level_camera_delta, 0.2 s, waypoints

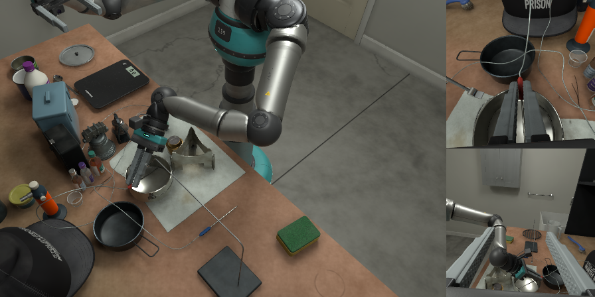R -317 465 739, 75 7 -66, -66 2 -75, 80. L -224 800 517, -36 62 -70, -88 1 47, 8. Camera 878, 1 79 62, 100 -1 0

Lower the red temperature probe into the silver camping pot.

R500500500 L515513494502483499493
